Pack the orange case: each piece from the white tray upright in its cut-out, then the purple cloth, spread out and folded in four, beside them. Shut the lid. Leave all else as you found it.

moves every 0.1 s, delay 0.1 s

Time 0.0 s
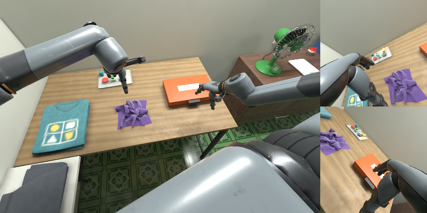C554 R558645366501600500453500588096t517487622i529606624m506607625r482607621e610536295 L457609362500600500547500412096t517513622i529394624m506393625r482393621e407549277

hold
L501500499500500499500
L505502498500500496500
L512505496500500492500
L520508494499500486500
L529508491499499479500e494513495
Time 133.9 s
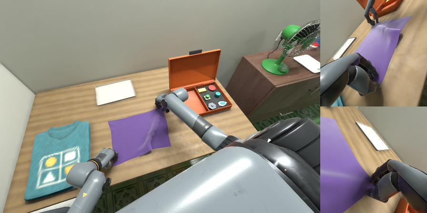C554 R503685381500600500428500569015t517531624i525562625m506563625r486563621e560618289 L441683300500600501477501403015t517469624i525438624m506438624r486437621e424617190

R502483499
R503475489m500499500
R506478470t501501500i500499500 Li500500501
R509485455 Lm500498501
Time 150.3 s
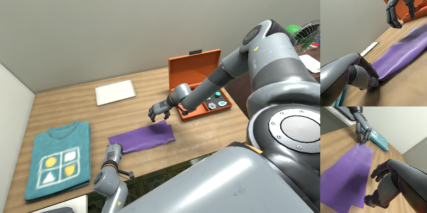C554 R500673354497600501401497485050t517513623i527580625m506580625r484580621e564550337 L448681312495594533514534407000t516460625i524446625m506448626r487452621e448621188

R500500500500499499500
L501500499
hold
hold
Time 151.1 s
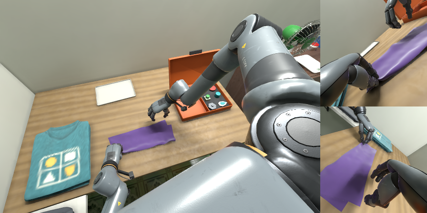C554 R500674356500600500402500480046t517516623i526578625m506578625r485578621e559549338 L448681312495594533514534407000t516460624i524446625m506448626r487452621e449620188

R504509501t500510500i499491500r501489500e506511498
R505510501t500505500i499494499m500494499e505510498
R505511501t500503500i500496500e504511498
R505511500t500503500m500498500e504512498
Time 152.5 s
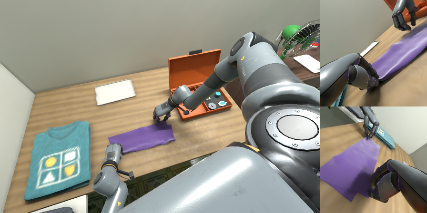C554 R504683356500600500402500480015t517531624i525562625m506563624r486563621e562559337 L448681312495594533514534407000t516460625i524446625m506448626r487452621e448620188

R500502500
R500504500
R500504500
R499504500
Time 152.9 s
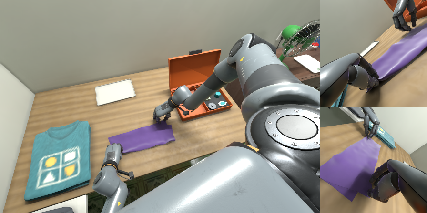C554 R504684356500600500402500480015t517531624i525562625m506563624r486563621e562560337 L448681312495594533514534407000t516460625i524446625m506448626r487452621e448620188

hold
R500502500
hold
R502502498
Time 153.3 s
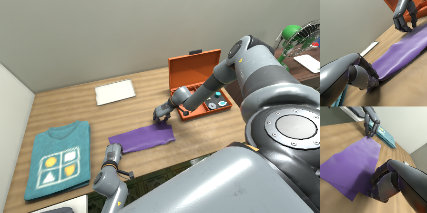C554 R504685356500600500402500480015t517531624i525562625m506563624r486563621e561561337 L448681312495594533514534407000t516460625i524446625m506448626r487452621e448620188

R504502495
R507502493
R508501493
R508502493
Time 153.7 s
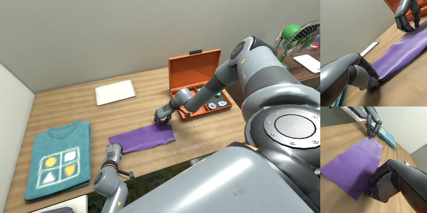C554 R506686354500600500402500480015t517531624i525562625m506563624r486563621e563561336 L448681312495594533514534407000t516460625i524446625m506448626r487452621e448620188

R508502493
R508502493
R508502493
R506502494
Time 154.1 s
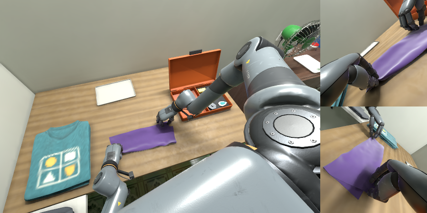C554 R509686352500600500402500480014t517532623i525562625m506563624r486563621e567561335 L448681312495594533514534407000t516460625i524446625m506448626r487452621e448620188

R504502497
hold
Rt500498500
hold
R502495500t500492500i501506499m500505500r500505500
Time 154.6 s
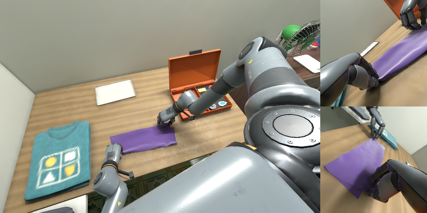C554 R510686350500600500402500480014t517532623i525563625m506563624r486563621e568561335 L448681312495594533514534407000t516460625i524446625m506448626r487452621e448620188

R504482500t501485500i501513499m500511500r499510500
R504477501500504500500t500486500i501513500m500512500r499510500
R503485502500511500500t500492500r499508500
R503494501499516500500t500498500i500502500
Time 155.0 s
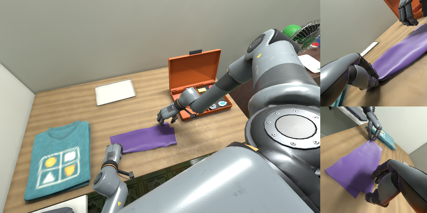C554 R512679351500600500401500485040t517518623i526575624m506574624r485573621e572556334 L448681312495594533514534407000t516460624i524446625m506448626r487452621e448620188

R504497501499518500500
R505498502500519501500
R506498501500519501500
R507498501500519500500
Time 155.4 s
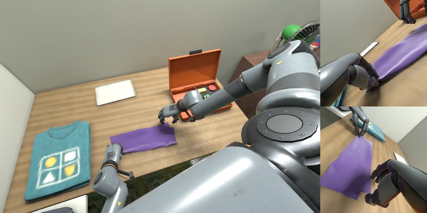C554 R513678351500600499400500508042t517517623i526576624m506576624r485576621e584559327 L448681312495594533514534407000t516460624i524446625m506448626r487452621e448620188

R507498502500518500500
R508498503500518500500
R507498503500519500500
R506498503500519500500
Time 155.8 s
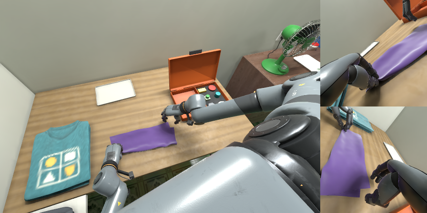C554 R516677352500600499406501535042t517517623i526576624m506576624r485576621e597570313 L448681312495594533514534407000t516460625i524446625m506448626r487452621e448620188

R506498503500518500500
R506498502501518501500
R506499502501518501500e507519475
R507499501500519500500e504517478
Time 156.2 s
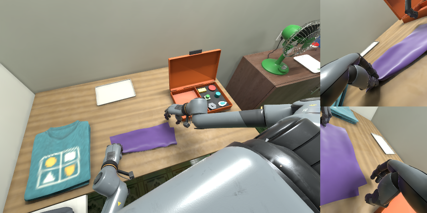C554 R519676353500600499419500559042t517517623i526576624m506576624r485576621e602580300 L448681312495594533514534407000t516460625i524446625m506448626r487452621e448620188

R506498502500518500500e502517479
R505499502500514500500
R502500501500507500500
hold
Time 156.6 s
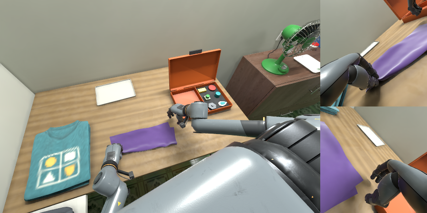C554 R522675354499600499437500578042t517517623i526576624m506576624r485576621e604586292 L448681312495594533514534407000t516460625i524446625m506448626r487452621e448620188

R499500500
hold
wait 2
R499499499
hold
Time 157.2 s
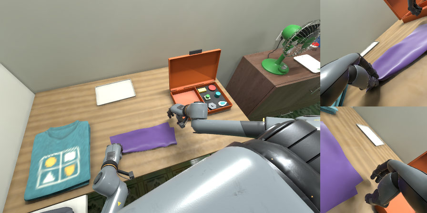C554 R522675354499600500438500579042t517517623i526576624m506576624r485576621e604587291 L448681312495594533514534407000t516460625i524446625m506448626r487452621e448620188

hold
hold
R498505500500501499500
R494515499500503499500
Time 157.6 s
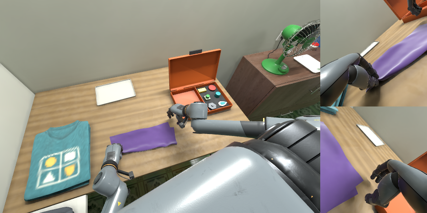C554 R521675354500600500438500579042t517517623i526576624m506576624r485576621e604587291 L448681312495594533514534407000t516460625i524446625m506448626r487452621e448620188

R491521498500505500500
R490523497500506500500
R493518497500505499500
R496510498
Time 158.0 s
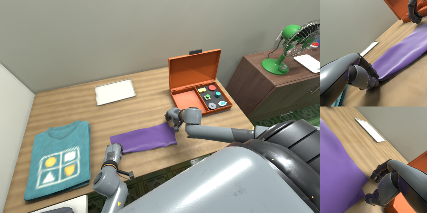C554 R518684353500600499444501583042t517517623i526576624m506576624r485576621e598596288 L448681312495594533514534407000t516460625i524446625m506448626r487452621e448620188

R499505500
R500503500
hold
R501503500t500501500
hold
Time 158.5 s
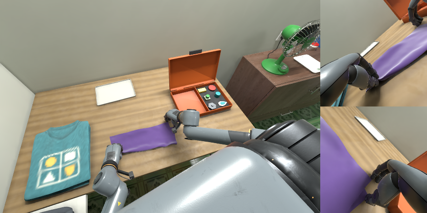C554 R517685353501600499445501584042t517517623i526576624m506576624r485576621e596599287 L448681312495594533514534407000t516460625i524446625m506448626r487452621e448620188

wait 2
Rt500506500i500496500m500495500r501493499
Rt500511500i499490500m500489500r501488499
R501502500t500512500i499489500m500488500r501489500
Rt500512500i499494500m500495500r500495500
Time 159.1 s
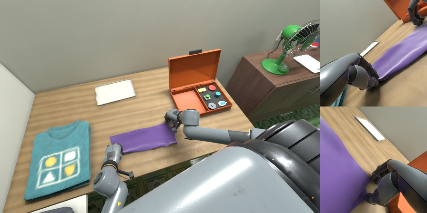C554 R517685353501600499445501584031t516521624i526569624m506568624r486567621e596599288 L448681312495594533514534407000t516460625i524446625m506448626r487452621e448620188

Rt500504500i500496500m500497500r500498500
Rt500504500
Rt501503499i500499500r500496500
R501502500t501510498i500496499m500497499r500495500
Rt502516496i499493498m500496499r500495500
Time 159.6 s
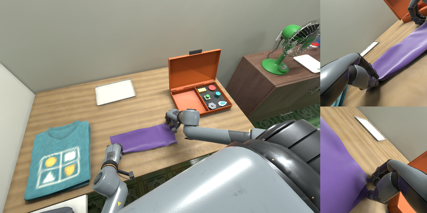C554 R517685353501600499445501584020t516527624i525563624m506563624r486563621e597598287 L448681312495594533514534407000t516460625i524446625m506448626r487452621e448620188

Rt501515496i499493498m500496499
R500501500i500495499m500496499r500498500
R500501500t500502500i500498500r500498500
R500501500t499488504i501507502m500505501r500505500
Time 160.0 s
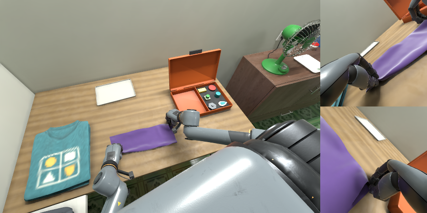C554 R518685353501600499445501584000t518542620i524557622m506559623r486558621e596599287 L448681312495594533514534407000t516460625i524446625m506448626r487452621e448620188

R500502500m500506502
R500500500i501509503
Rt499491502i501506502r500502500
Rt499493501
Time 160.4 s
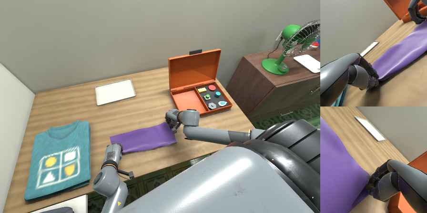C554 R517685353501600500445501584011t517535623i525562624m506563625r486562621e596599287 L448681312495594533514534407000t516460625i524446625m506448626r487452621e448620188

Rt500494501
hold
hold
R500502501i500502500
R498502503
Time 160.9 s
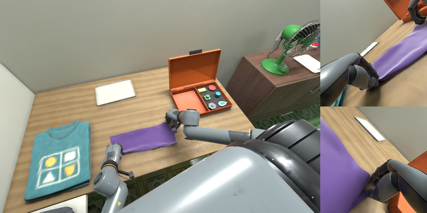C554 R517685353501600500445501584017t517530624i525564625m506563625r486563621e597599287 L448681312495594533514534407000t516460625i524446625m506448626r487452621e448620188

R497502506
R496502508t500501500i500498500
R496502508
R497502505t500505500
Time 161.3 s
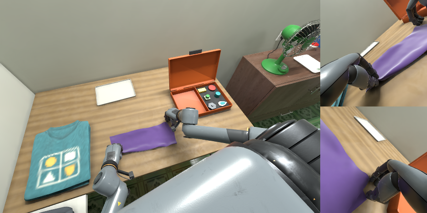C554 R516685355501600499445501584023t517525624i525565625m506563625r486563621e595599289 L448681312495594533514534407000t516460625i524446625m506448626r487452621e448620188

Rt500506499i500499499
Rt500507499
Rt501508499
R500500501t501503499i500503501m500503500r500504500
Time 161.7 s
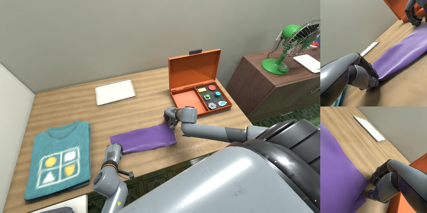C554 R515685356501600499445501584019t516528624i525563624m506563625r486563621e594599290 L448681312495594533514534407000t516460625i524446625m506448626r487452621e448620188

R500491501500502500500t501495499i501509501m500509500r499509500
R500482499500505500500t500486499i501514500m500513500r499511500
R502484494500511500500t500486500m500511500r499511500
R504491488500517500500
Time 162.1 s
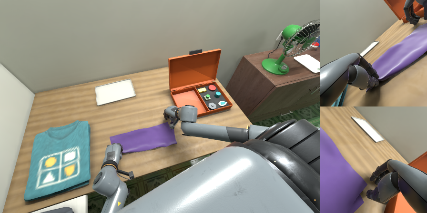C554 R516681356501600499448501585030t517525623i526572625m506572625r485571621e596598289 L448681312495594533514534407000t516460624i524446625m506448626r487452621e448620187

R505495486501519500500
R505497486501519500500
R506498486500518500500e495511478
R506497486500518500500e495509481
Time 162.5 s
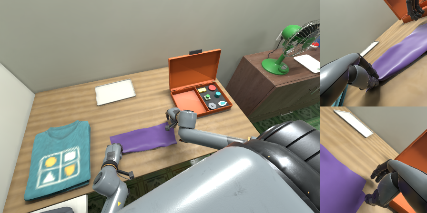C554 R518678351500600500473500596045t517516623i526578625m506578625r485578621e595604278 L448681312495594533514534407000t516460625i524446625m506448626r487452621e448620188

R505497486500519500500
R505497486500519500500
R505497486500518500500
R505496486500518500500
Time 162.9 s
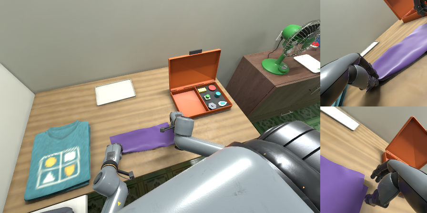C554 R520677345500600500501500600045t517516623i526578625m506578625r485578621e592608269 L448681312495594533514534407000t516460625i524446625m506448626r487452621e448620188

R505497486500519500500 L500500500
R505498487500517499500e489508486
R503499492500510499500
hold
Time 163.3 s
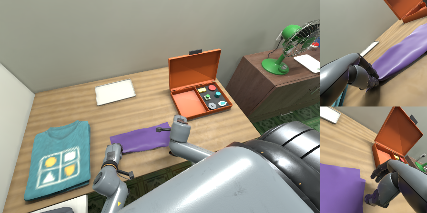C554 R523675339500600500525500597045t517516623i526578625m506578625r485578621e587612261 L448681312495594533514534407000t516460625i524446625m506448626r487452621e448620188

hold
hold
hold
R499502501
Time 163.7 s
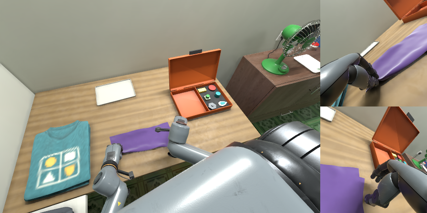C554 R523675338500600501530499595045t517516623i526578625m506578625r485578621e586612261 L448681312495594533514534407000t516460625i524446625m506448626r487452621e448620188

R497510502
R495518503499499501500
R494522503
R494521502500499500500
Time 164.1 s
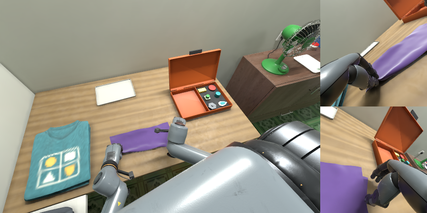C554 R522680339500600500530500596045t517516623i526578625m506578625r485578621e585613262 L448681312495594533514534407000t516460625i524446625m506448626r487452621e448620188

R496513501500499500500
R499506500
hold
hold
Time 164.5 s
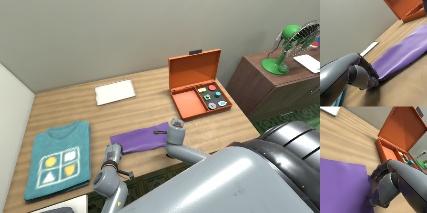C554 R520685340500600500529500596045t516516623i526578625m506578625r485578621e582615263 L448681312495594533514534407000t516460625i524446625m506448626r487452621e448620188

R501503500
Rt501499501
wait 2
Rt501496500i500503500m500503500r500503500
R501503498501498499500t502490500i501509500m500509500r499509500
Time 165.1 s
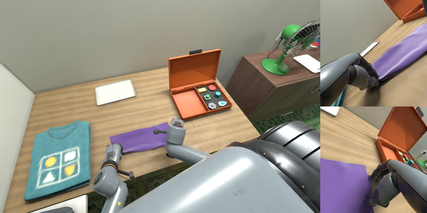C554 R520684340499600499529501596046t516516624i526578625m506578625r485578621e582615263 L448681312495594533514534407000t516460625i524446625m506448626r487452621e448620188

R501502496501496499500t502482499i501514500m500514499r499514500
R501502495501495499500t501475498i502516500m500516499r499516500
R502502495501496500500t501477497i501511500m500512500r499511500
R502501495500496500500t500484497
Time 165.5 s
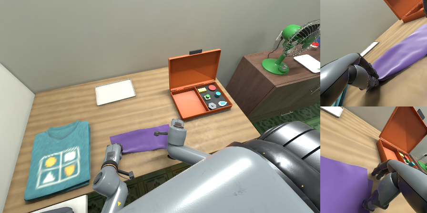C554 R520685339500600500524500597076t518499623i528592625m506592624r483592621e584614263 L448681312495594533514534407000t516460625i524446625m506448626r487452621e448620188

R501501496500496500500
R502502497500496500500t499502501r500501500
R502502497500495500500t499509503
R502502496500495500500t499510503
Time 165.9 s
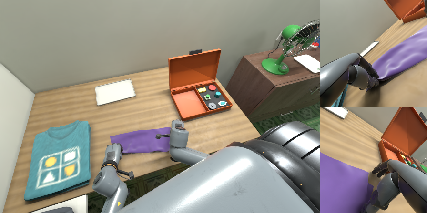C554 R521685337500600501518499598096t518485621i528598625m506599624r483598621e586612262 L448681312495594533514534407000t516460625i524446625m506448626r487452621e448620188

R502502496500496500500t499509502
R502502496500496500500t499508501m500499500
R503502497500496500500t498508501
R503502497500495499500
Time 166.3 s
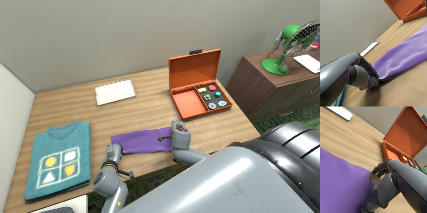C554 R521685336500600501513499599090t518492623i528598625m506599625r483598621e589611262 L448681312495594533514534407000t516460625i524446625m506448626r487452621e448620188

R503502497500496499500t498505501
hold
R502503499501499500500
Rt498501500
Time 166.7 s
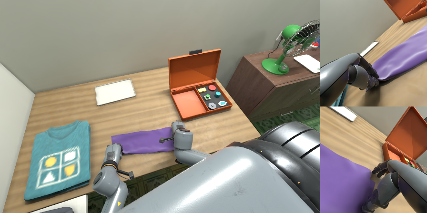C554 R522685335500600500507500600084t517498624i528598625m506598625r483598621e591609262 L448681312495594533514534407000t516460625i524446625m506448626r487452621e448620188

hold
Rt498500500
hold
R502502500t499503500i500496500m500497500r500497500
R502498500t500508500i499491500m500491500r501492500
R501495500t500510500i499488500m500488500r501489500
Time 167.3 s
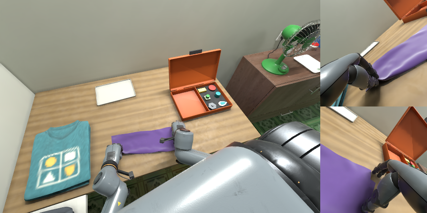C554 R522685335500600500506500600083t517498624i528596625m506598625r483598621e591609262 L448681312495594533514534407000t516460625i524446625m506448626r487452621e448620188

R501491500t500510500i499488500m500488500r501489500
R500490499500501500500t500510500i499488500m500488500r501489500
R500493499499505499500t500509500i499488500m500488500r501488500
R500497499499509498500t500509500i500495500m500495500r501490500
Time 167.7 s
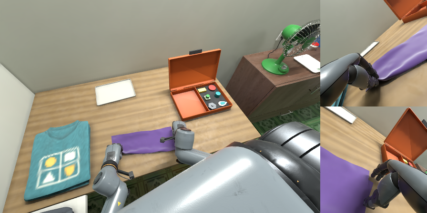C554 R522682334500600500506500600059t517508624i527583625m506584625r484585621e592608261 L448681312495594533514534407000t516460624i524446625m506448626r487452621e448620188

R500499500499511498500t500508500i500496500m500495500r500495500
R500499499498511498500t500500499i500497500m500498500r500497500
R500499499498511498500t500505499i499493499m500495499
R500499499498511498500t500501500i500499500m500499500
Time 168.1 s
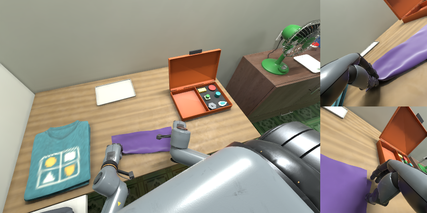C554 R523680334503600498522502598039t517519624i526574625m506575625r485574621e587612260 L448681312495594533514534407000t516460625i524446625m506448626r487452621e448620188

R500500499499511497500t500508499i500497499m500498499e487508501
R500500498499512497500t499500500i500503500m500500501
R500499498498512498500t500499500
R500499499498510498500
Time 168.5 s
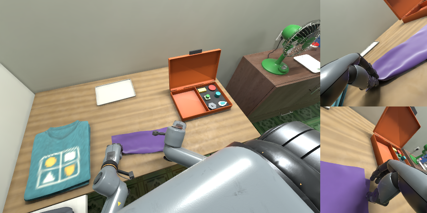C554 R523680333505600495538502592031t517523623i526570624m506572624r485573621e581615259 L448681312495594533514534407000t516460625i524446625m506448626r487452621e448620188

hold
R500500500500502500500
hold
hold
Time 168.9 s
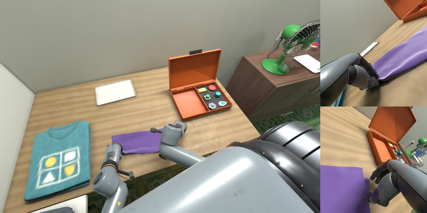C554 R523680333506600493547503588035t517521623i526573624m506573625r485573621e578617259 L448681312495594533514534407000t516460625i524446625m506448626r487452621e448620188

hold
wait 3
R500501501
R500507501
R499512500
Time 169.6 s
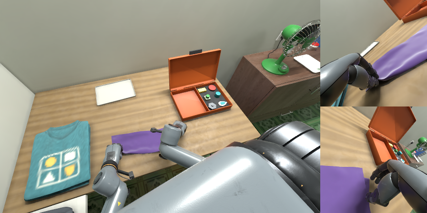C554 R523680333506600493547503588035t517521623i526573624m506573625r485573621e577617259 L448681312495594533514534407000t516460625i524446625m506448626r487452621e448620188

R499513499
R499511499
R499507499
Ri500501501
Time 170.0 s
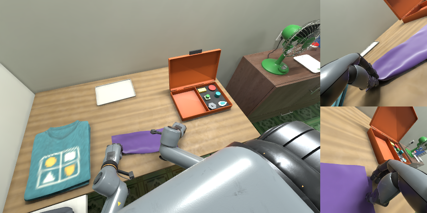C554 R523684333507600494548502588035t517521623i526572624m506573625r485573621e576618259 L448681312495594533514534407000t516460625i524446625m506448626r487452621e448620188

R499505499
R499504499
hold
R499504499
